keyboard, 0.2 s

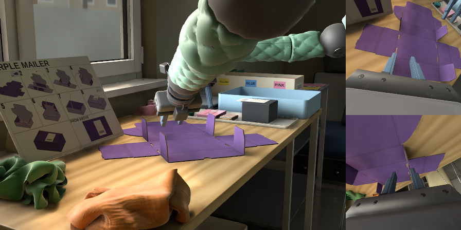R 105 237 1383, 15 86 -49, 95 0 30, 37. L -4 230 1088, -17 65 74, 96 -6 27, 36. Base. Camera 338, 0 19 98, 100 0 0

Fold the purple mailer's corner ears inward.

R> d11 f6 w4 L> a7 f9 s7 i7 q1 j4
